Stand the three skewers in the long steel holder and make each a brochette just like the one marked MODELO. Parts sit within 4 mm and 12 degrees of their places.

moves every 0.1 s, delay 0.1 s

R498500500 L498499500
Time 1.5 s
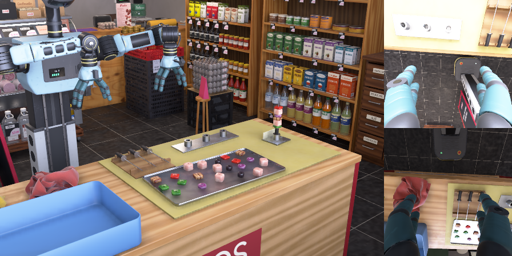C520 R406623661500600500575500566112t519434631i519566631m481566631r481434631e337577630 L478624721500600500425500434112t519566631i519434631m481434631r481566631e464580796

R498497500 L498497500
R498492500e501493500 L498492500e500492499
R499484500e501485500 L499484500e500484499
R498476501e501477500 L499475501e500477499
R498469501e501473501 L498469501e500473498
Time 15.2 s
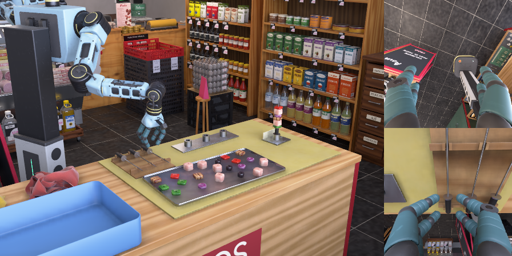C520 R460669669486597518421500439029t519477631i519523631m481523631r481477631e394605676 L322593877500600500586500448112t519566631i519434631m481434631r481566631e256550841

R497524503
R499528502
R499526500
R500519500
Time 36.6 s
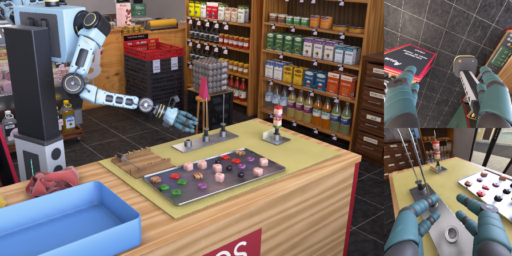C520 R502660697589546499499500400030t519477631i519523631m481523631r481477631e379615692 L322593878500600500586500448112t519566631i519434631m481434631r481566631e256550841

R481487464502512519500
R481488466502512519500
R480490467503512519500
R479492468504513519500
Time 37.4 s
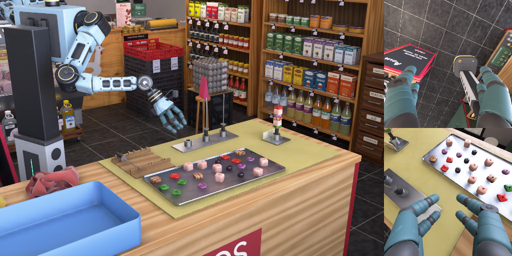C520 R487654673557580482469500405030t519477631i519523631m481523631r481477631e380608683 L322593877500600500586500448112t519566631i519434631m481434631r481566631e256550841

R472500474507513518500e507500496
R471501475508513518500e509503499
R470503476509513517500e508502499
R469505478510513517500
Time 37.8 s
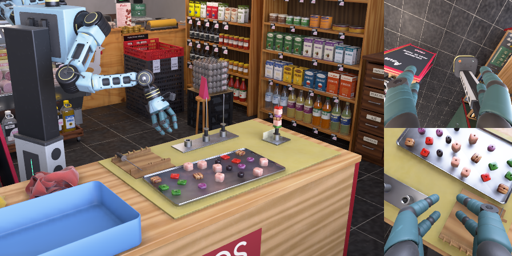C520 R476654665535592482456500410030t519477631i519523631m481523631r481477631e382608682 L322593877500600500586500448112t519566631i519434631m481434631r481566631e256550841

R467506479510513517500
R464508480511513517500
R462509482511512516500
R460511483512512515500
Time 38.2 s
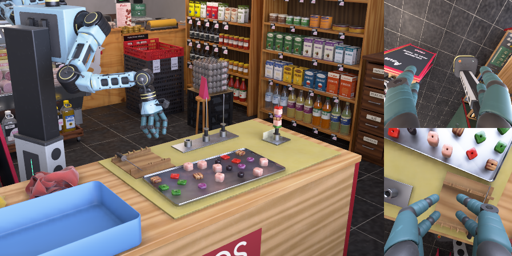C520 R464657657514599490442500418030t519477631i519523631m481523631r481477631e382606680 L322593877500600500586500448112t519566631i519434631m481434631r481566631e256550841

R458513485512512515500
R455515487512512515500
R453518490512512514500
R454521493512511513500
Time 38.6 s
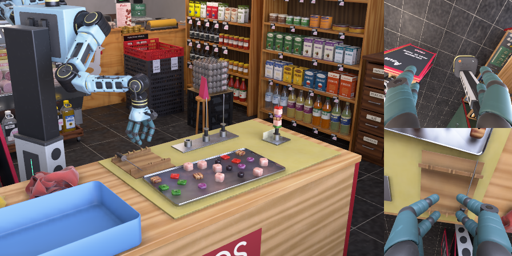C520 R449661653496600504431500427030t519477631i519523631m481523631r481477631e380605680 L322593877500600500586500448112t519566631i519434631m481434631r481566631e256550841

R463520496510509510500
R474516498507506506500
R486510500504503503500
R494506500
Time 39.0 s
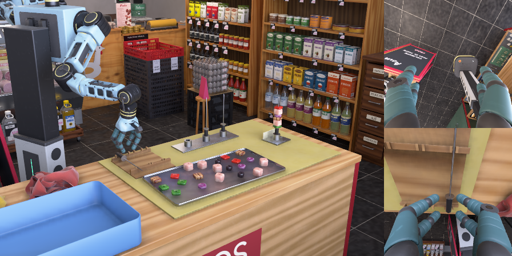C520 R436668651486598516424500435030t519477631i519523631m481523631r481477631e379605681 L322593877500600500586500448112t519566631i519434631m481434631r481566631e256550841

hold
hold
hold
hold
hold
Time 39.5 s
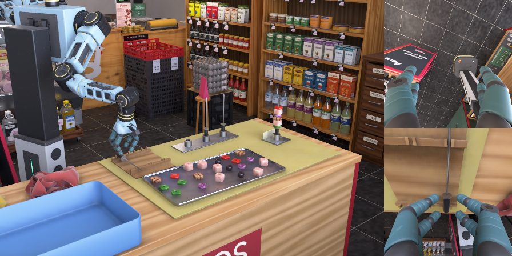C520 R436669651486597517424500435030t519477631i519523631m481523631r481477631e379606681 L322593877500600500586500448112t519566631i519434631m481434631r481566631e256550841

R500500500
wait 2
R501507501500502501500
R502514501500504501500
R502523501500504501500
R502527500
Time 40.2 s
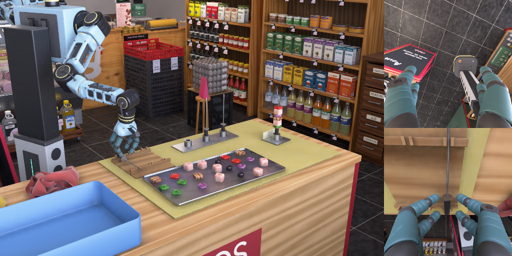C520 R436673652485597517422499438030t519477631i519523631m481523631r481477631e380607682 L322593877500600500586500448112t519566631i519434631m481434631r481566631e256550841

R501525500
R500519500
R500511500
R500505500
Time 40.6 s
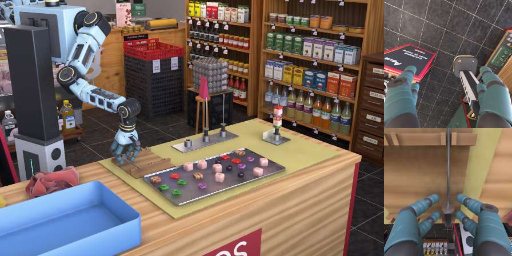C520 R436680652485597518421499438030t519477631i519523631m481523631r481477631e382609683 L322593877500600500586500448112t519566631i519434631m481434631r481566631e256550841

hold
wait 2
Rt500505500i500495500m500495500r500505500
hold
Rt500505500i500495500m500494500r500505500
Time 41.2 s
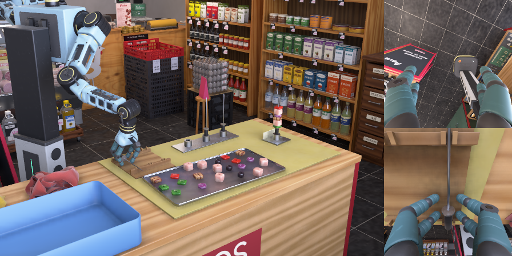C520 R436680652485597517421499438025t519479631i519521631m481521631r481479631e382609683 L322593877500600500586500448112t519566631i519434631m481434631r481566631e256550841

Rt500505500i500495500m500494500r500505500
Rt500501500i500499500m500498500r500501500
Rt500504499i500494498m500494498r500506498
Rt500505498i500492497m500491497r500508497
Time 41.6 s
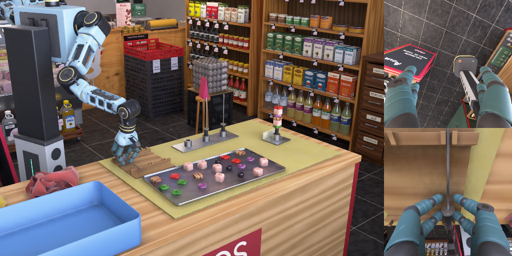C520 R436680652485597517421499438017t519484631i519516631m481516631r481483631e382609683 L322593877500600500586500448112t519566631i519434631m481434631r481566631e256550841

Rr500508497
Rt500503499i500495499r500507498
hold
R500494500
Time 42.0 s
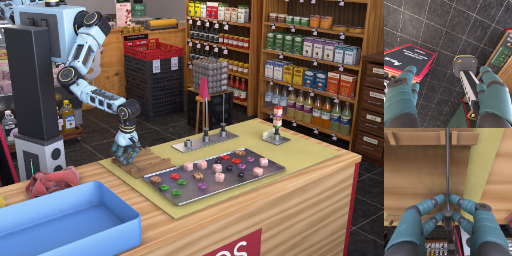C520 R436680652485597517421499438004t519489629i519509628m481514631r481485630e382609683 L322593877500600500586500448112t519566631i519434631m481434631r481566631e256550841

R500485500
R506476499498498498500
R517472497495495495500
R529473497491492491500
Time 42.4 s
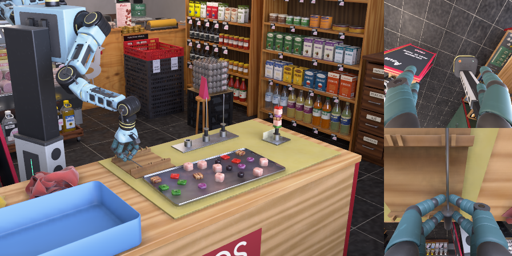C520 R437675652486598516422499437003t519489629i519508629m481514631r481485630e381607682 L322593877500600500586500448112t519566631i519434631m481434631r481566631e256550841

R538475497488489489500
R541479499487488487500
R541482501487487486500
R539485504487487485500e499500500
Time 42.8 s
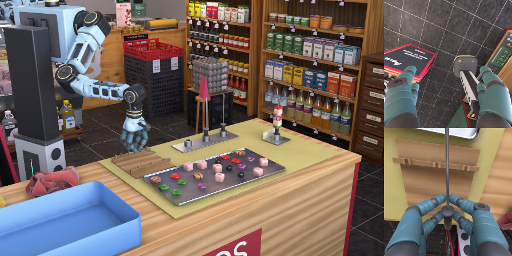C520 R450667651498600501431500428003t519489629i519508629m481514631r481485630e382607681 L322593877500600500586500448112t519566631i519434631m481434631r481566631e256550841

R537487507487487485500
R534488509488487485500
R533489510489487484500
R531490512490487483500
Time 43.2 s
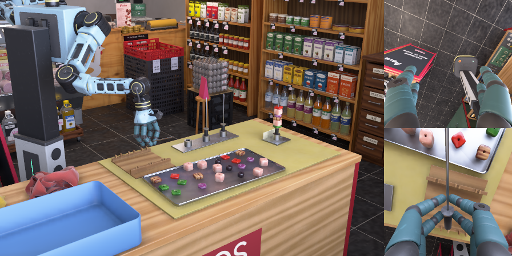C520 R463662653517598487443499418003t519489629i519508629m481514631r481485630e381608682 L322593877500600500586500448112t519566631i519434631m481434631r481566631e256550841

R530491513490487483500
R529491516491487483500
R527493517492487482500
R526493519492487482500
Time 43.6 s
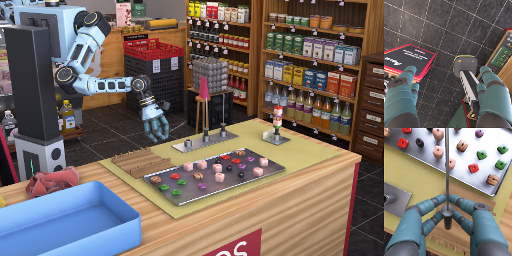C520 R474659658539590481457500410003t519489629i519508629m481514631r481485630e378610686 L322593877500600500586500448112t519566631i519434631m481434631r481566631e256550841

R524495520493487481500
R524495522494487481500
R522497523494487481500
R521497525495487481500e491503511
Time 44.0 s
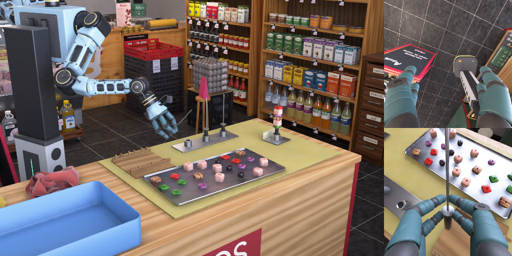C520 R484656665561577482471500404003t519489629i519508629m481514631r481485630e375613691 L322593878500600500586500448112t519566631i519434631m481434631r481566631e256550841

R520498527496487481500
R518499528497486481500
R517501530498486480500
R516502532498486480500
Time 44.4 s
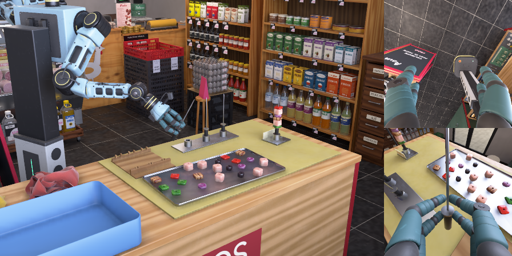C520 R491655675579561490487500401003t519489629i519508629m481514631r481485630e373613694 L322593878500600500586500448112t519566631i519434631m481434631r481566631e256550841

R514504535499487480500
R513506538500487481500
R511508540501488482500
R508510535501489484500
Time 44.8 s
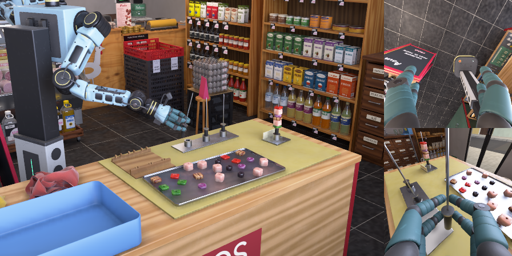C520 R496656688592540502503500400003t519489629i519508629m481514631r481485631e374612691 L322593878500600500586500448112t519566631i519434631m481434631r481566631e256550841

R504512527501492488500
R501511517501494493500
R500507509
hold
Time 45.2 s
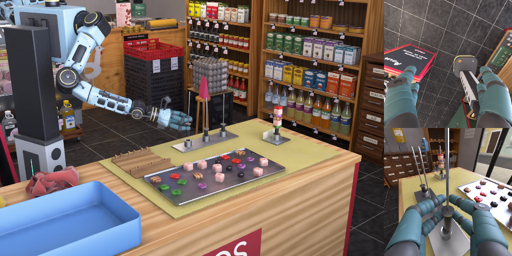C520 R498659698596527511512500401003t519489629i519508629m481514631r481485631e378610685 L322593878500600500586500448112t519566631i519434631m481434631r481566631e256550841

R500501501500499499500
R500500500
R500500499500500500500
hold
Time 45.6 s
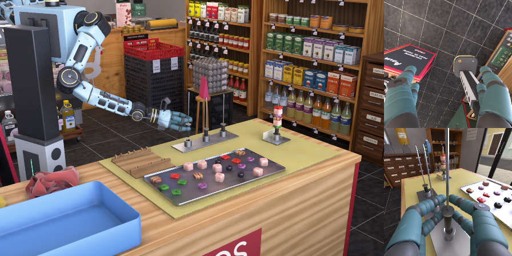C520 R498660699596526513513500401003t519489629i519508629m481514631r481485631e378609685 L322593878500600500586500448112t519566631i519434631m481434631r481566631e256550841

R500500499
hold
R500502499501500499500
R499506498501500497500
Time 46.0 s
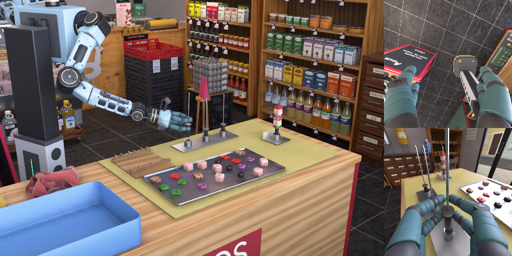C520 R498660699596526512513500401003t519489629i519508629m481514631r481485631e378609685 L322593878500600500586500448112t519566631i519434631m481434631r481566631e256550841

R499511498
R499514498500500498500
R499515499
R499518500
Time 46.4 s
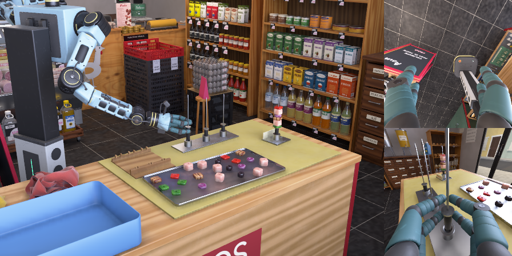C520 R498664698596523512513500401003t519489629i519508629m481514631r481485631e381610684 L322593877500600500586500448112t519566631i519434631m481434631r481566631e256550841

R500518500
R500516500
R500512499
R500507499
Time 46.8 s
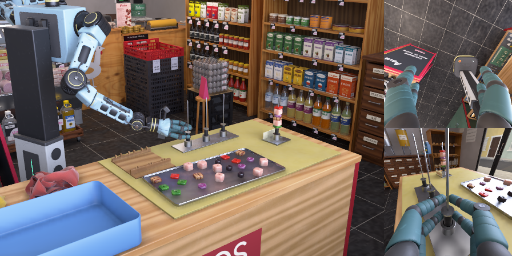C520 R498669698596523513513500401003t519489629i519508629m481514631r481485631e384611684 L322593878500600500586500448112t519566631i519434631m481434631r481566631e256550841

hold
hold
hold
Rt500499500i500502500m500495498r500505498
Rt500492501i500509501m500502499r500498499
